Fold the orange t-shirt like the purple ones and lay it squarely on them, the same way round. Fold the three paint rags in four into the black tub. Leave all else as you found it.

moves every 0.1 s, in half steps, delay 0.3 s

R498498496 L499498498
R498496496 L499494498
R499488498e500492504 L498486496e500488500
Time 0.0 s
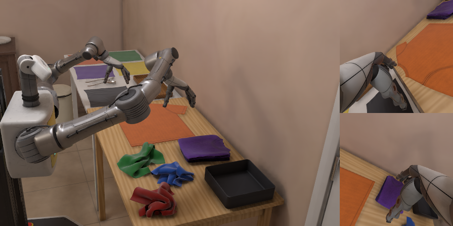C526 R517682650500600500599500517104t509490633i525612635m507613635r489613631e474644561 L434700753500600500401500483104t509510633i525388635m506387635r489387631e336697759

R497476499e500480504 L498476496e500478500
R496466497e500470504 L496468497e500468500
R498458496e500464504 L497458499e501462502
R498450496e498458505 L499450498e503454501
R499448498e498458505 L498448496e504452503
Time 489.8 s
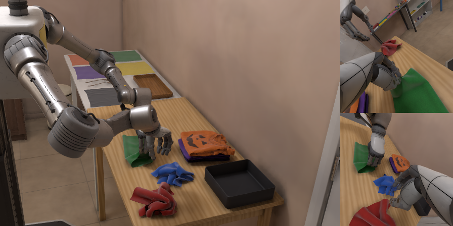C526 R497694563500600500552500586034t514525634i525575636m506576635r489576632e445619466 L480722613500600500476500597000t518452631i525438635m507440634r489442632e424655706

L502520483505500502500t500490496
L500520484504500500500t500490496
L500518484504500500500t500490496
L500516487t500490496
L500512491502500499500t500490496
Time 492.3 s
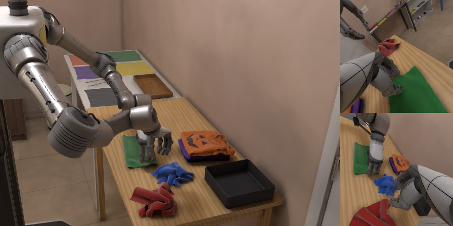C526 R497694563500600500552500586034t514525634i525575636m506576635r489576632e445619466 L481727608500600500476500597035t514475634i525424636m506424635r489423632e425658701

hold
L496500502
hold
L496498502
hold
L496500502499500498500
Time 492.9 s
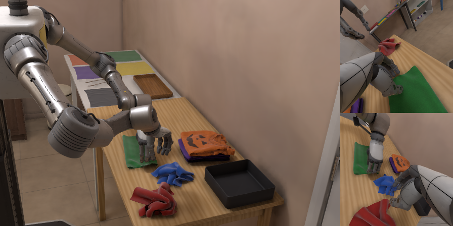C526 R497694563500600500552500586034t514525634i525575636m506576635r489576632e445619466 L480727608500600500476500597035t514475634i525424636m506424635r489423632e425658701

L496506505497500499500
L494510506497500499500
L495514507497500499500
L495514507497500499500
L494514506497500499500
L495514503
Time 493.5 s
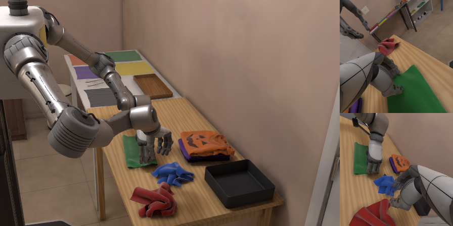C526 R497694563500600500552500586034t514525634i525575636m506576635r489576632e445619466 L480729609501600499476501597035t514475634i525424636m506424635r489423632e424658702

L496514502
L496512500
L496510502
L496506502t500499500
hold
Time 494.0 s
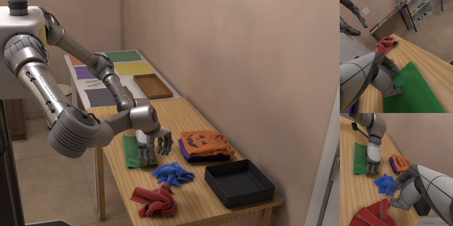C526 R497694563500600500552500586034t514525634i525575636m506576635r489576632e445619466 L479733610501600497476503597035t514475634i525424636m506424635r489423632e422660702

hold
Lt500498500i500501500r500503500
Lt501490498i500505499m500502499r500506500
Lt501483496i499509498m500504499
L496506502497500499500t502480495i499511498m500506499
Lt501486496i499508498m500505499r500502500
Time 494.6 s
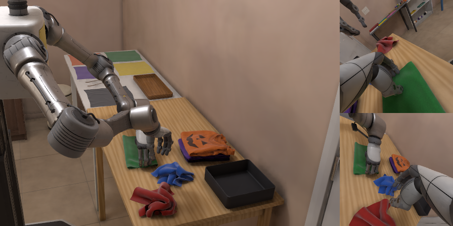C526 R497694563500600500552500586034t514525634i525575636m506576635r489576632e445619466 L479734610501600498476503597035t514475634i525424635m506424635r489425632e422660702

Lt500492498i500506499m500504500r500503500
Lt499495499i500505499m500503500r500504500
Lt499496499m500503500
L497502504500500500500t499495499i500505499m500503500r500503500
Lt499495499m500503500r500503500
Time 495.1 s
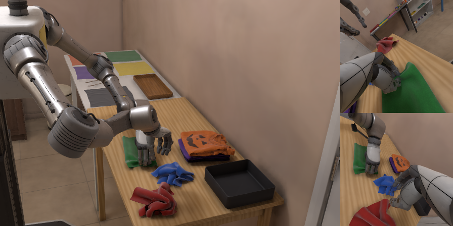C526 R497694563500600500552500586034t514525634i525575636m506576635r489576632e445619466 L479734610501600496476504597005t518454630i524435633m506432633r489431632e421661702

L497502504498500501500t499495499i500505499r500503500
Lt499494498i499506499m500503500r500503500
L496502502499500498500t499494498m500503500
Lt500493497i499506498r500502500
Lt500492497i499507498m500503499r500502500
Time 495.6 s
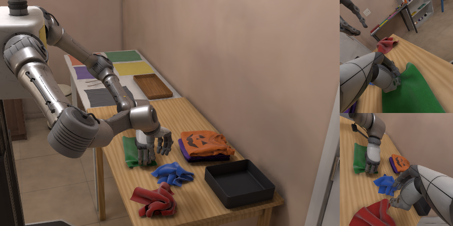C526 R497694563500600500552500586034t514525634i525575636m506576635r489576632e445619466 L479734610501600495476505597001t518453630i524437633m506435633r489436632e421661702

L497504504498500501500t500492497m500503499
L497504504497500499500t500492497
L497504504497500499500t500491497r500501500
Lt500491497i499507498m500503500
L498504505t500491497
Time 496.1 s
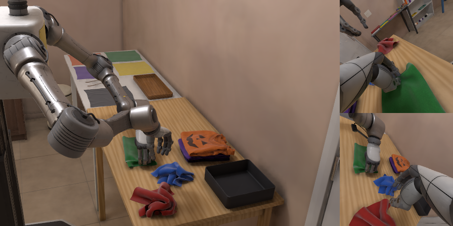C526 R497694563500600500552500586034t514525634i525575636m506576635r489576632e445619466 L479734610502600494476507597000t518453631i524438634m506437633r489439632e421661702

Lt500491496i499508497m500503499r500501500
L497504504t500490496i499509497r500502500
Lt500490496m500503499
Lt500490496
Lt500490496
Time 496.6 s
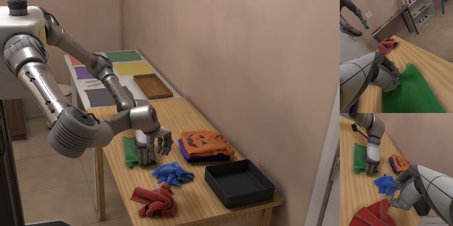C526 R497694563500600500552500586034t514525634i525575636m506576635r489576632e445619466 L479734610502600492476508597000t518453631i524438634m506438634r489440632e420661703

Lt500490496
Lt500490496
L497502504t500490496
L497498504t500490496
L496494502t500490496m500503499
L496488502t500490496
L498482501t500490496
L498480501t500489496i499509497
L497474504t500489496
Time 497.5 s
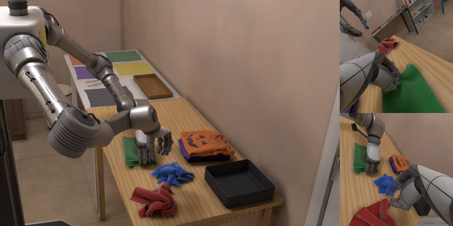C526 R497695563500600500552500586034t514525634i525575636m506576635r489576632e445619466 L479734610502600493476508597000t518453631i524438634m507439634r489441632e420661703

L498468505t500489496i499510497m500503499
L498462508503500501500t500489496r500501500
L499460510t500489496
L499464510t500488495i499510496m499504498
L498470508t501488495r500501500
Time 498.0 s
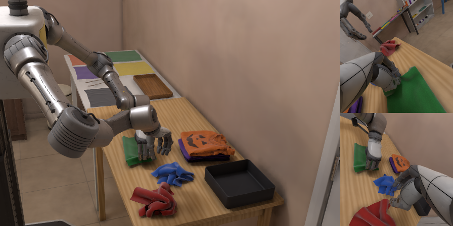C526 R497694563500600500552500586034t514525634i525575636m506576635r489576632e445619466 L479728611502600493476507597000t518453632i524438635m507439634r489441632e421658706

L498482505t501488495
Lt501488495m500503499
Lt501488495
Lt501488495
Lt501488495
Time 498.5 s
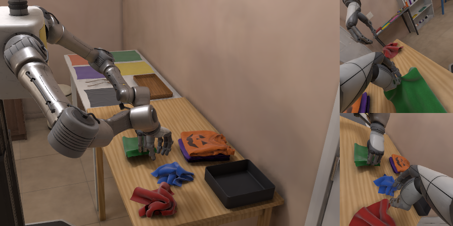C526 R497694563500600500552500586034t514525634i525575636m506576635r489576632e445619466 L479720613502600494476506597000t518453632i525439635m506440634r489443632e422655709

L497498499502500499500t501488495
L496496502t501488495
L495490507498500501500t501488495
L494484515497500499500t501488495
L494480522497500499500t501488495
L493478524496500500500t501488495
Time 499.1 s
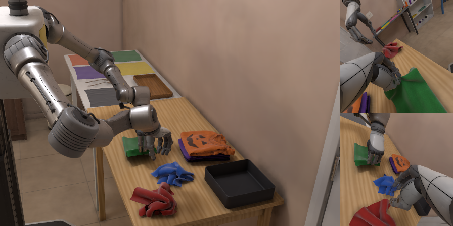C526 R497694563500600500552500586034t514525634i525575636m506576635r489576632e445619466 L479719613502600495476506597000t518453632i525439635m506440634r489443632e422655709

L492478527495500498500t501488495
L490478528495500498500t501488495
L491480530495500498500t501488495
R496498502500498500500 L490484528493500499500t501488495
R497500506 L490490528493500499500t501488495
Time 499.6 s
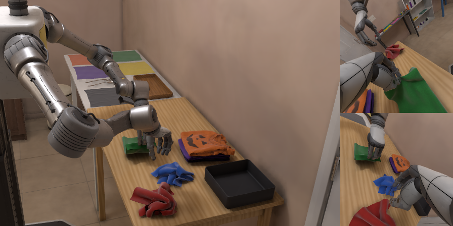C526 R497694563500600500552500586034t514525634i525575636m506576635r489576632e445619466 L478714619503600491476509597000t518453632i525439635m506440634r489443632e419651715

R495502512500496500500 L491492530495500498500t501488495
R492504515500494500500 L492492532495500498500t501488495
R492504518502494499500 L490494533493500499500t501488495
R491504521502494499500 L490494533493500499500t501488495
R490506524502492499500 L490496533493500499500t501488495
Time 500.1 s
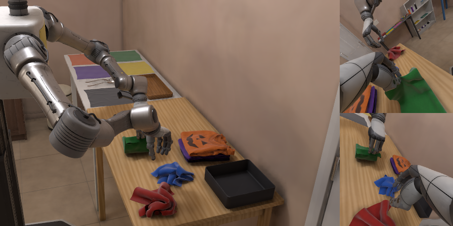C526 R497695564500600500549500587034t514525634i525575636m506576635r489576632e446620467 L476711626504599485476515596000t518453632i525439635m506440634r489443632e414648723

R489506526502492499500 L490496533492500498500t501488495
R489506526502492499500i500501500 L490498533492502498500t501488495
R488508527502490499500 L492500532493500499500t501488495
R488510529502490499500e519510519 L492504532493500499500t501488495
R489510531502490499500 L490508528492500498500t501488495
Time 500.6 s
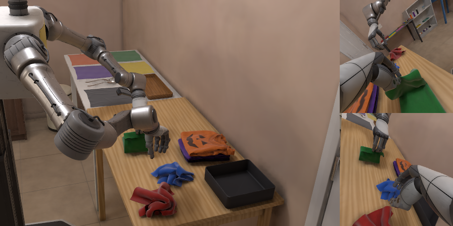C526 R495697570501600502543498590034t514525634i525575636m506576635r489576632e448623469 L474710635506597478476522595000t518453632i525439635m506440634r489443632e408644729

R488508532502488499500 L491512530492500498500t501488495
R488508532502488499500 L491514530493500499500t501488495
R486508533502488499500m500501500r500501500 L491516530493500499500t501488495
R486510533503490501500 L490516528492500498500t501488495
R488510532504490500500 L492516527492500498500t501488495
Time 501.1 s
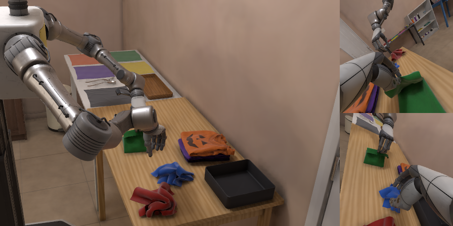C526 R492700579501600503534496594034t514525634i525576636m506576635r489576632e452626474 L472712643508595471477530593000t518453632i525439635m506440634r489443632e402643734

R489508531504488498500 L492520527492500498500t501488495
R488508529502488499500 L492522527492500498500t501488495
R488508529502490499500 L492524527492500498500t501488495
R488508529502490499500 L493524524492500498500t501488495
R488508525502492499500 L494524522492500498500t501488495
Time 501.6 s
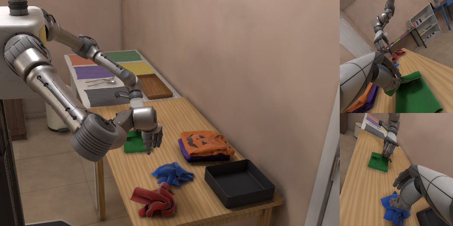C526 R489703587501600506523494597035t514525634i525576636m506577635r489577632e456630479 L471717650510593464477537590000t518453632i525439635m506440634r489443632e396646735

R489508522502492499500 L494524519493500499500t501488495
R491506521502492499500 L495524516493500499500t501488495
R493504520502494499500 L494522515493500499500t501488495e495520487
R493504517502494499500 L495522512492500498500t501488495e497518486
R493504513 L496518509t501488495
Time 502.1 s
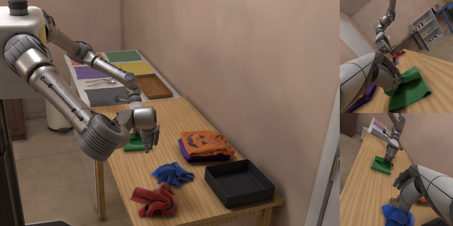C526 R487706595501600507515493599035t514525634i525576636m506577635r489577632e459634484 L469724656511590457478545587000t518453632i525439635m506440634r489443632e389653733

R495502507500496500500 L495514507496500500500t501488495
R496500505 L496510505497500499500t501488495
R497498504 Lt501488495
Lt501488495
Lt501488495
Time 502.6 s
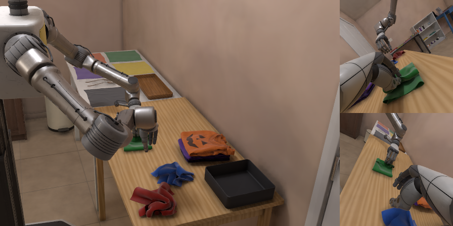C526 R486707598501600508510492599035t514525634i525576636m506577635r489577632e461635488 L468729659512587452479550584000t518453632i525439635m506440634r489443632e387657730

Lt501488495
Lt501488495
Lt501488495
R499498498 L499498498t501488495
Lt501488495
Lt501488495
R497500499 Lt501488495
Lt501488495
R497498499 Lt501488496m500503499
L498496496503500501500t500488496
L500496496505500502500t500488496
L500496496510500501500t500492497i499508497m500502499r500499500
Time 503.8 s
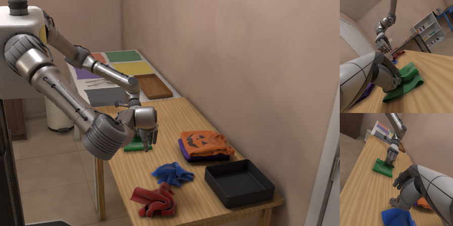C526 R486707598501600508510492599035t514525634i525576636m506577635r489577632e461635488 L469729659513587452479550584000t518453632i525439635m506440634r489443632e387658729

L500498496513500502500t499500500i499504499m500501500r500497500
L500494496514500504500t498511502i500497500m500495501r500492500
L498494496514500504500t498509502i500499500m500498501r500495500
L498494496513500502500t498510502i500495501m500495501r500494500
L498494496513500502500t499503500i500499500m500499500r500499500
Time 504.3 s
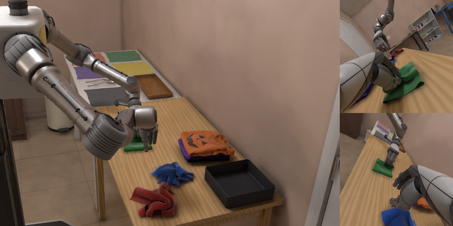C526 R486707598501600508510492599035t514525634i525576636m506577635r489577632e461635488 L469729658511590457478544587000t518453632i525438635m506440635r489442632e389655731

L499494498513500502500t499504500i500496500m500496500r500496500
L499494498514500504500t500500499i501500500m500500499r500500499
L498492496514500504500t500503500i500497500m500497500r500497500
L498492496514500501500t500501500i500499500m500499500r500499500e524474507
L499492498512500500500t499504500i500496500m500495500r500495500
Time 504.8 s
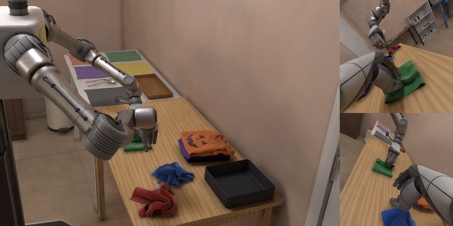C526 R486707598501600508510492599035t514525634i525576636m506577635r489577632e461635488 L469728658508595469477532592013t516464634i525435635m506435635r489434632e393649734

L499492498510500501500t500501500i500499500m500499500r500499500
L499494498508500502500t499504500i500496500m500496500r500496500
L499496498505500502500t499506500i500494500m500494500r500494500
L497496499t498509500i500491500m500491500r500491500
L497498499502500499500t498510500i500490500m500490500r500490500
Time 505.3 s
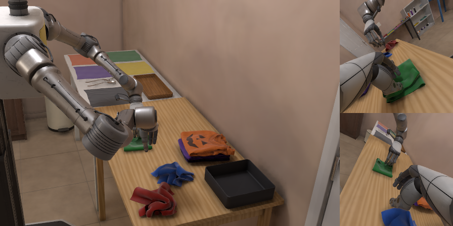C526 R486707598501600508510492599035t514525634i525576636m506577635r489577632e461635488 L469727658505598480476521595021t516468634i525431635m506431635r489430631e398643736

Lt498511500i500489500m500489500r500489500
hold
L497498499
hold
L497498499501500502500
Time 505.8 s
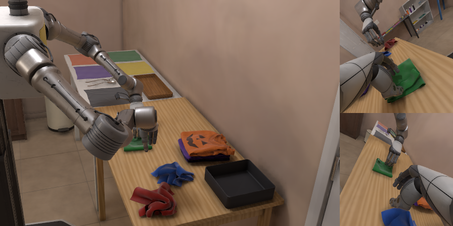C526 R486707598501600508510492599035t514525634i525576636m506577635r489577632e461635488 L469727658505598483476518595046t513480634i525418635m506418635r489417631e399643736

L496500497508500502500
L494500497515500503500
L493500495521500505500
L493500495526500506500
L492500493529500507500
